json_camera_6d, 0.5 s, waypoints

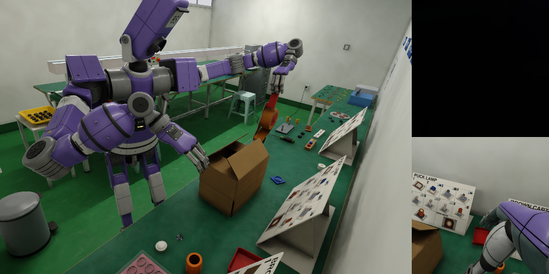R -42 65 722, 22 68 70, 78 30 -54, 90, tips 15 -6 124, 21 99 126, 4 99 125, -13 99 122. L 327 -213 1075, -7 95 29, 63 -19 76, 16, tips 19 -26 124, 26 -57 125, 5 -57 125, -12 -48 119. Base. Camera 1522, 8 -88 -46
{"right": {"position": [-0.042, 0.065, 0.722], "rotation": [0.580, -0.669, 0.464, 0.783, 0.301, -0.544], "gripper": 0.090, "thumb": [0.015, -0.006, 0.124], "index": [0.021, 0.099, 0.126], "middle": [0.004, 0.099, 0.125], "ring": [-0.013, 0.099, 0.122]}, "left": {"position": [0.327, -0.213, 1.075], "rotation": [-0.776, -0.241, 0.583, 0.627, -0.185, 0.757], "gripper": 0.016, "thumb": [0.019, -0.026, 0.124], "index": [0.026, -0.057, 0.125], "middle": [0.005, -0.057, 0.125], "ring": [-0.012, -0.048, 0.119]}, "base": [0.000, 0.000, 0.000]}

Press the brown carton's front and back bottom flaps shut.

{"right": {"position": [0.031, 0.041, 0.819], "rotation": [0.590, -0.666, 0.457, 0.775, 0.307, -0.552], "gripper": 0.090, "thumb": [0.015, -0.006, 0.125], "index": [0.021, 0.099, 0.126], "middle": [0.004, 0.100, 0.125], "ring": [-0.012, 0.100, 0.121]}, "left": {"position": [0.321, -0.211, 1.067], "rotation": [-0.776, -0.241, 0.583, 0.627, -0.186, 0.757], "gripper": 0.001, "thumb": [0.023, -0.059, 0.111], "index": [0.020, -0.036, 0.116], "middle": [0.005, -0.048, 0.121], "ring": [-0.012, -0.048, 0.119]}, "base": [0.000, 0.000, 0.000]}
